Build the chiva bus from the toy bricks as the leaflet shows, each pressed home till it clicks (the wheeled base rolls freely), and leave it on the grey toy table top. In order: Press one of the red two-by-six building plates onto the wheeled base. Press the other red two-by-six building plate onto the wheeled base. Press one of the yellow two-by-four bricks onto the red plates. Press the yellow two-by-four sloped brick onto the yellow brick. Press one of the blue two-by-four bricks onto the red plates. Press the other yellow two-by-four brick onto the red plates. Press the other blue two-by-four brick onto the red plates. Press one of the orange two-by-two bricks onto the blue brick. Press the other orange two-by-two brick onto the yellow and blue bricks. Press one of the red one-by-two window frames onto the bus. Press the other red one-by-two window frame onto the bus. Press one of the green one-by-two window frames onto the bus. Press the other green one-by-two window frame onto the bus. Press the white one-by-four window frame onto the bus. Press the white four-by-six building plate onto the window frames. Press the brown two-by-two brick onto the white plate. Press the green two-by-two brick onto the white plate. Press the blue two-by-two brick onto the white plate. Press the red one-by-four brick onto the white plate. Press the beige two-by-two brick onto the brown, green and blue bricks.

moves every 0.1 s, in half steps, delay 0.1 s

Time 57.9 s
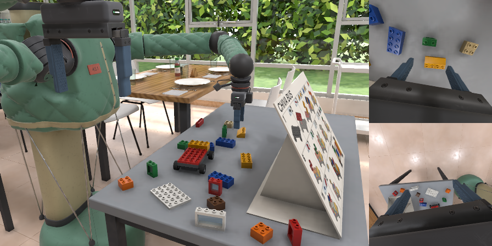C519 R464525361500600500405500532107e347515376 L550592510500600500531500595082e543522636

L512506517500484500500
hold
hold
hold
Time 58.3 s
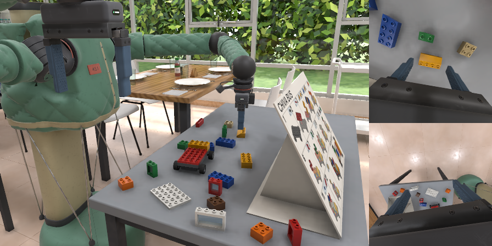C519 R464525361500600500405500532107e347515376 L553593513500600500522500598082e543524639

hold
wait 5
L499504503
L502510504
L502520504
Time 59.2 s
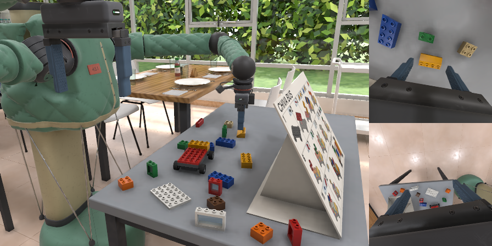C519 R464525361500600500405500532107e347515376 L553594513500600500522500598082e543524639

L501524502
L499526503
L499524503
L499516503
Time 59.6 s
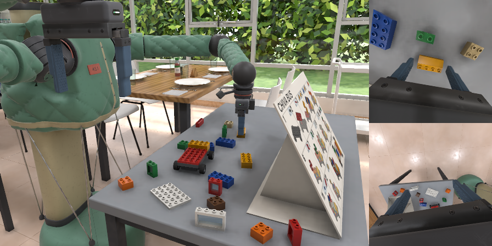C519 R464525361500600500405500532107e347515376 L553599513500600500522500598082e543526638

L499508503
hold
L499498503499500498470
hold
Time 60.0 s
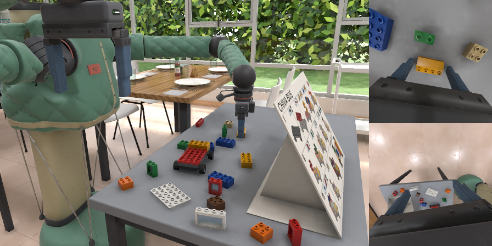C519 R464525361500600500405500532107e347515377 L553602513500600500522500598082e543528638

hold
hold
hold
hold
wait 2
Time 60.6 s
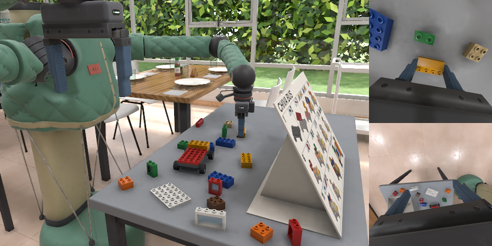C519 R464525361500600500405500532107e347515376 L553602513501600500522500598062e543528638

L498486501
L497474499
L490468491500510500500
L481470482500524500500e503488472
L474470476500532500500e502486466
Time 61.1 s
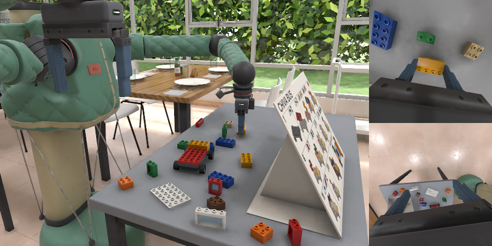C519 R464525361500600500405500532107e347515376 L552598512501600500524500597062e543526638

L473468473500534500500
L469470470500536500500
L469466466500538500500
L467468464500540500500
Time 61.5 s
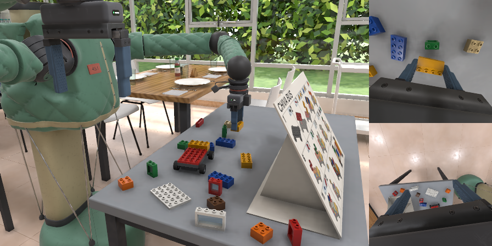C519 R464525361500600500405500532107e347515376 L547592506501600500547500588062e543522632

L464472463500540500500
L464478463500540500500
L463482462500540500500
L463486462498540501500
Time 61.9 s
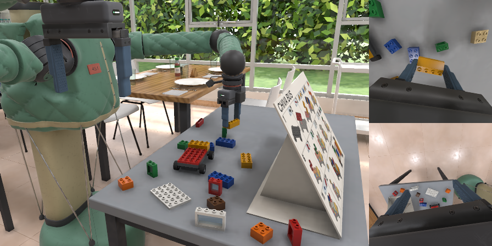C519 R464525361500600500405500532107e347515376 L540587498501600500570499571062e543520625

L462488460498540501500
L462490458500540500500
L460490459500540500500
L460490459500540500500
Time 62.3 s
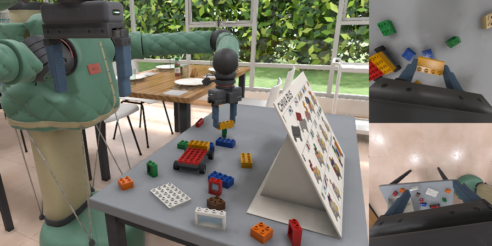C519 R464525361500600500405500532107e347515376 L533585490500600500588500548062e543520616

L461492461500540500500
L461492461500540500500
L460492459498540501500
L462494458498540501500
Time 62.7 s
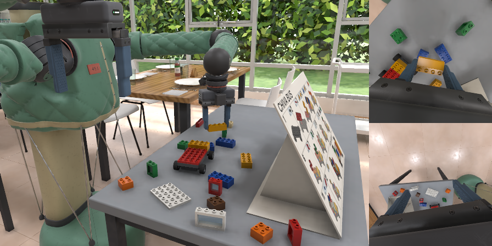C519 R464525361500600500405500532107e347515376 L525584481500600500598500521062e542519606

L462496460500540500500
L462498460499540498500
L461500461499540498500e487504440
L465502465500534500500e487506447
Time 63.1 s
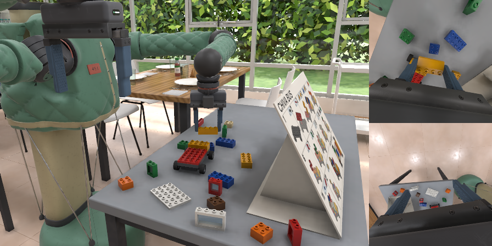C519 R464525361500600500405500532107e347515376 L517583472500600500600500492062e540520596

L473502473500528500500e489510455
L480502480498522501500e491510465
L485500487498516501500e493510475
L491498495
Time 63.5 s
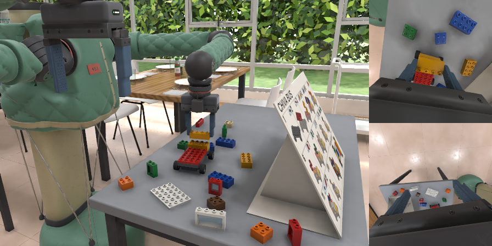C519 R464525361500600500405500532107e347515376 L511585465500600500596500471062e538520589

L496498500500502500500
hold
hold
hold
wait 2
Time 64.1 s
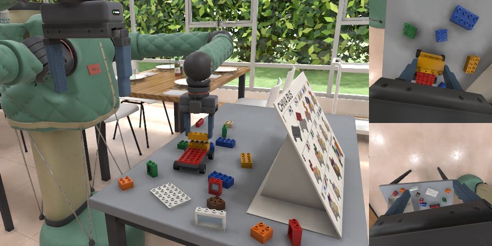C519 R464525361500600500405500532107e347515376 L510585464500600500595500468062e538520588

L497500503500502500500
L497506503
L496508502
L498508501
L499506503
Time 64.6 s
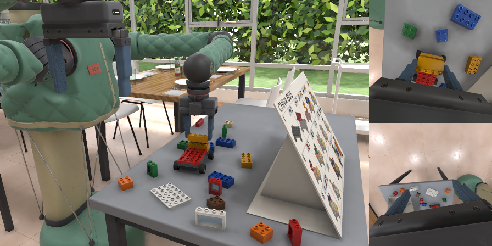C519 R464525361500600500405500532107e347515376 L510586464500600500594500467062e538521588

L499506503
L501502502
L503500501
L501508502
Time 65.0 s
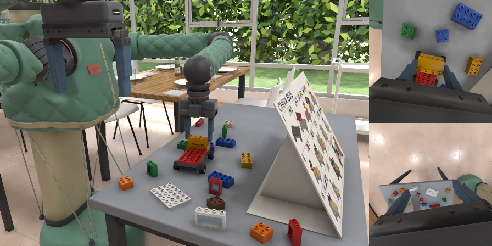C519 R464525361500600500405500532107e348515376 L510588464500600500594500467062e538522588

L498514501
L499522503
L499528503
hold
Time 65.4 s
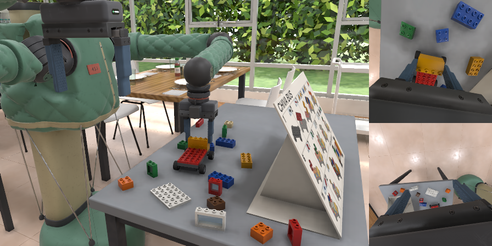C519 R464525362500600500405500532107e348515376 L510589464500600500594500467062e538522587

hold
L499520503
L500516504
L500512504
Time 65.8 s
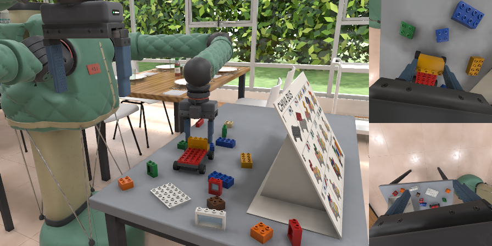C519 R464525361500600500405500532107e348515376 L510589464500600500594500467062e538523587

L500508504
hold
hold
hold
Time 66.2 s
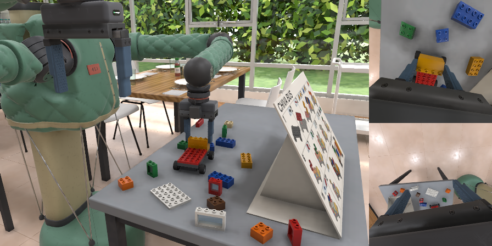C519 R464525361500600500405500532107e348515376 L510589464500600500594500467062e538523587

hold
L499508503500500500512
hold
hold
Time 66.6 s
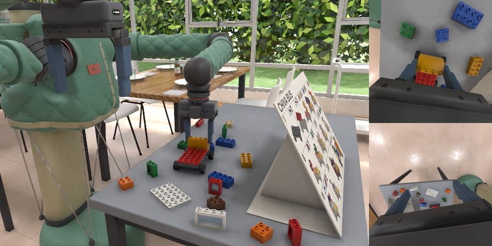C519 R464525361500600500405500532107e348515376 L510589464500600500594500467064e538522587

L499502503
hold
hold
hold
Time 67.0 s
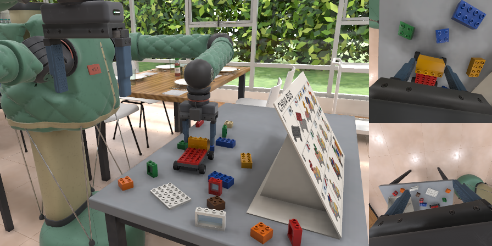C519 R464525361500600500405500532107e348515376 L510590464500600500594500467074e538523588

hold
L499486503
L499474503
L499458503
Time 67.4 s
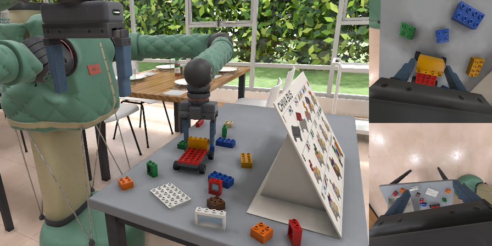C519 R464525361500600500405500532107e348515376 L510589464500600500594500467074e538523588

L499450498
L505460478500506500500
L514476452500512500500
L520492436500516500500
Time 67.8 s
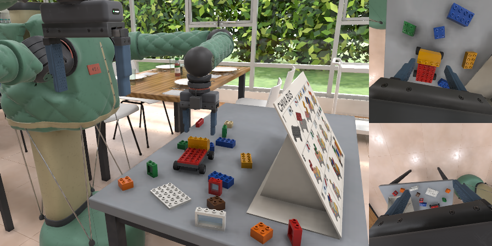C519 R464524362500600500405500532107e347515376 L511581461500600500593500464074e537518586

L523500428500518500500
L523508424499518498500
L525512419499520498500
L526520421499520498500
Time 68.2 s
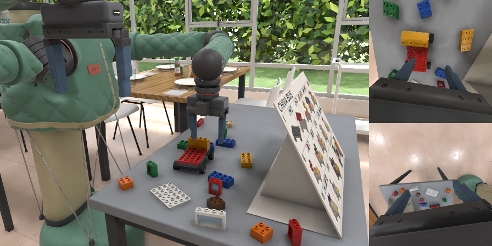C519 R464525361500600500405500532107e348515376 L516582445500600500588500453074e533519573

L527528422499520498500
L521528429497518499500
L517524444497514499500
L513516459499510498500
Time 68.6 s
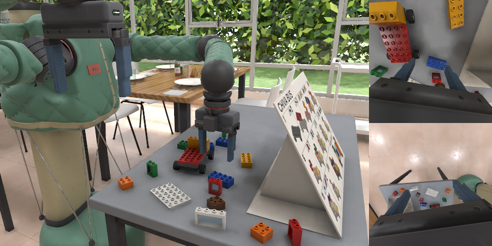C519 R464525361500600500405500532107e348515376 L521587430500600500581500441074e525523558

L510512474500508500500
L505506487
hold
hold
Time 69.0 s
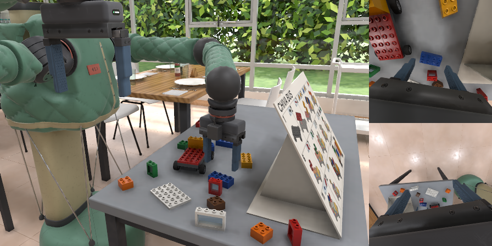C519 R464525361500600500405500532107e348515376 L523590424500600500578501437074e521526552

hold
hold
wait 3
L498502501
L498510501
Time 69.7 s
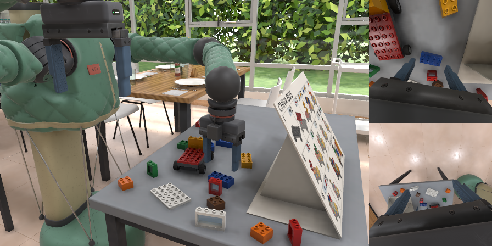C519 R464525361500600500405500532107e348515376 L523590424500600500578500438074e521526552

L498518501499502498500
L500524500
L498524501
L499520503
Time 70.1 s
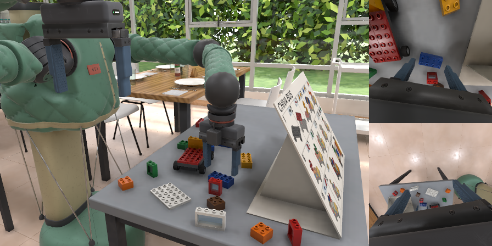C519 R464525361500600500405500532107e348515376 L523594424500600500578500437074e521528551

L499512503
L499506503
hold
hold
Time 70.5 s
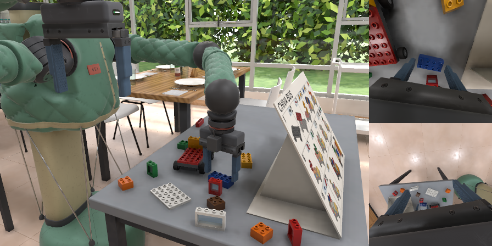C519 R464525361500600500405500532107e348515376 L523598424501600500578500437074e521530551

L499496503500500500471
hold
hold
hold
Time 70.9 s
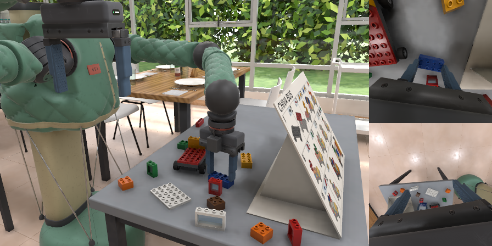C519 R464525361500600500405500532107e348515376 L523598424501600500578500437056e521530551

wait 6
L499484503
L497470503500498500500
L493452514500494500500
L487442525500488500500
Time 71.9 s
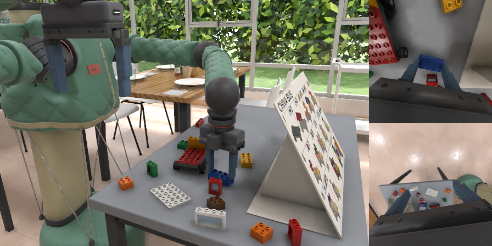C519 R464525361500600500405500532107e348515376 L523596424500600500578500437056e521528551

L482438539498484501500
L475442548500482500500
L472448561500482500500
L467454567501480502500
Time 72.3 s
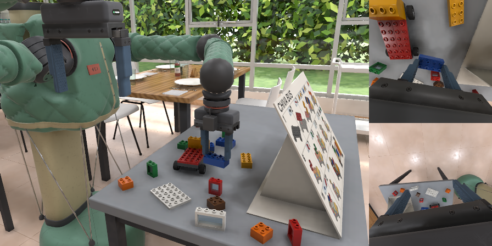C519 R464525361500600500405500532107e348515376 L520585431501600500584499446056e525522558

L464468575501480502500
L460478581501480502500
L465486573501482502500
L469490564501484502500
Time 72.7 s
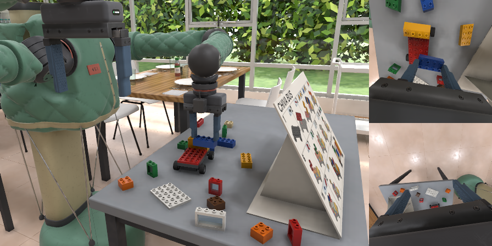C519 R464525361500600500405500532107e348515376 L513578445501600500591499458056e532517571

L475494548500488500500
L483496536500492500500
L491496519
hold
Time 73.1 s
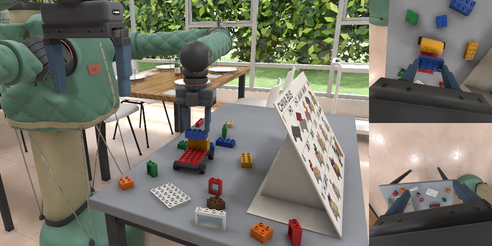C519 R464525361500600500405500532107e347515376 L508577456500600499594499466056e535516580

L496498502
hold
hold
hold
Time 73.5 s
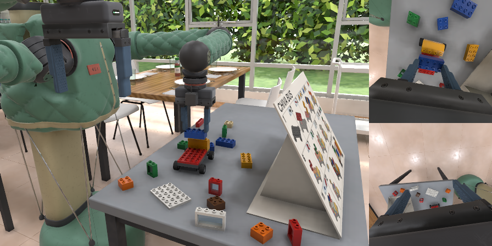C519 R464525361500600500405500532107e348515376 L507577456500600500594500467056e535516580

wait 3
L498502501
L496508502
L496512502
L498512501
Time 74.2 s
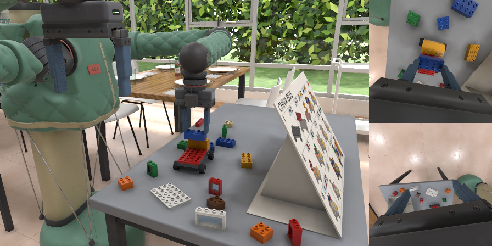C519 R464525361500600500405500532107e348515376 L507578456500600500594500466056e535517580

L499512503
L499512503
L499514503
L499516503
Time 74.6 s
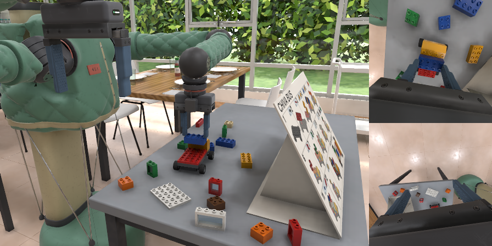C519 R464525361500600500405500532107e348515376 L507582456500600500594500466056e535519580

L499518503
L500518504
L500514504
L499508503
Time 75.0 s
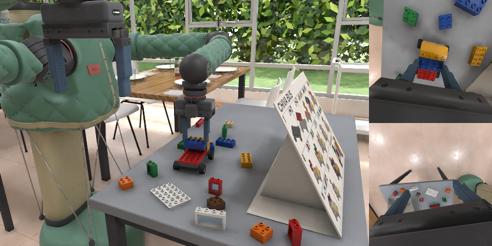C519 R464525361500600500405500532107e348515376 L507586456500600500594500466056e535521580

L499506503
L499504503
L501502502
L501500502
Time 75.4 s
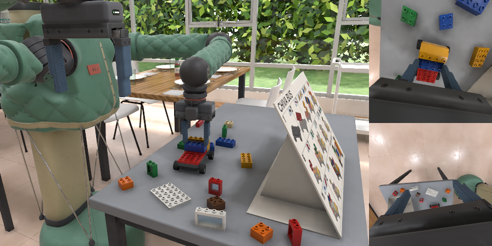C519 R464525361500600500405500532107e348515376 L507588456500600500594500466056e535522580

L501506502
L499514503
L499522503
L499528503
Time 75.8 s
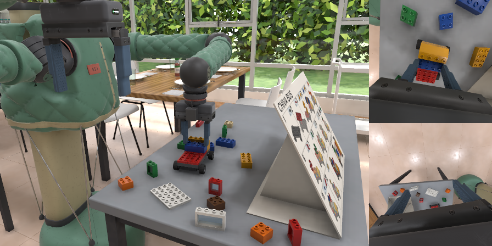C519 R464524362500600500405500532107e348515376 L508588456500600499594500466056e535522580

hold
hold
L499518503
L499512503
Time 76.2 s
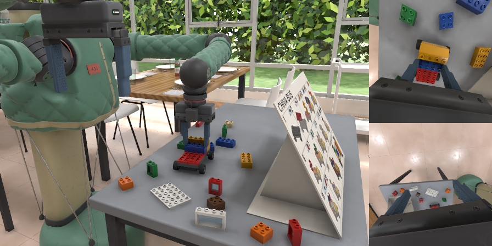C519 R464525361500600500405500532107e348515376 L507589456500600499594499466056e535523580

L500506504
L500500504
hold
hold
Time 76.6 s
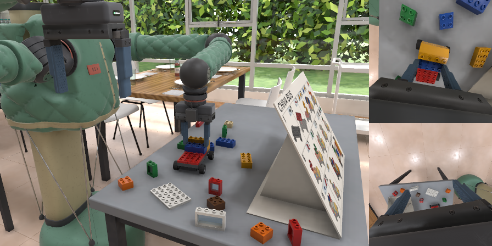C519 R464525361500600500405500532107e348515376 L507589456500600499594500466056e535523580

hold
L499500503502498499511
hold
hold
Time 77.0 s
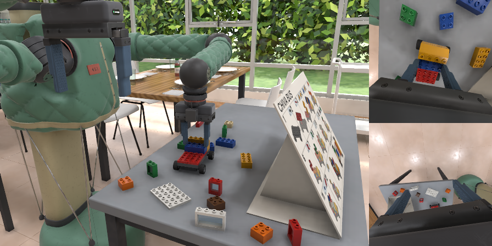C519 R464525361500600500405500532107e348515376 L507589456500600500594500467062e535523580

L499496503500500500500
hold
hold
hold
